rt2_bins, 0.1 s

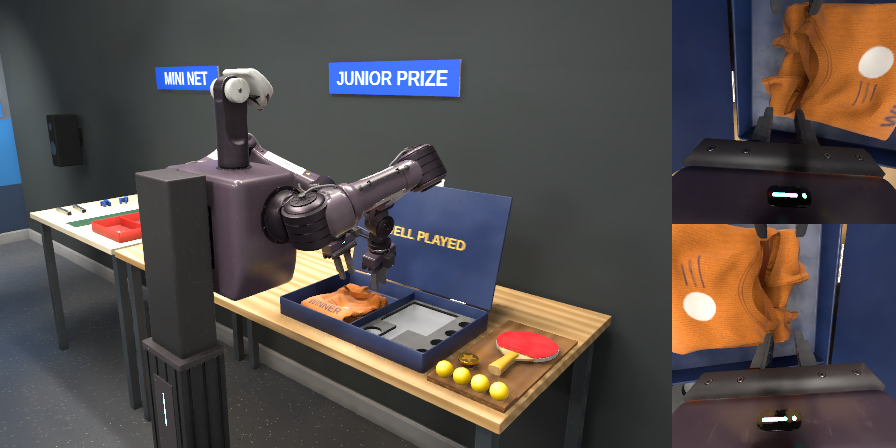R 535 -35 887, 20 16 -97, 97 7 22, 30. L 535 97 886, 20 -16 -97, -98 -1 -21, 30. Base. Camera -671 -1018 1500, 69 67 -27, 69 -72 -1

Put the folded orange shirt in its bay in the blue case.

0 124 130 127 128 130 125 173 124 126 126 128 129 128 171 128 128 128
